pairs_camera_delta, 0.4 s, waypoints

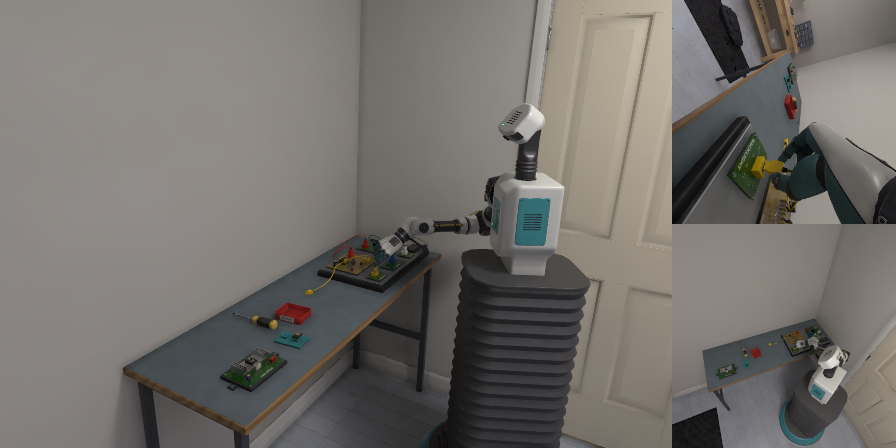R 171 167 2050, -59 69 43, -48 13 -87, 6, tips 15 32 125, 16 61 126, 7 45 62, -10 43 55, -22 42 51. Base. Camera 888, 1 -95 -31

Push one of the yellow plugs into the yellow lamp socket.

position x=-8 y=+4 z=+6 rotation rx=+0.1 ry=+0.0 rz=+0.0 grip=-6 thumb thumb_x=+1 thumb_y=+16 thumb_z=-5 index index_x=+3 index_y=-17 index_z=-6 middle middle_x=+0 middle_y=-1 middle_z=+0 ring ring_x=+0 ring_y=+0 ring_z=+0 little little_x=+1 little_y=+0 little_z=+0
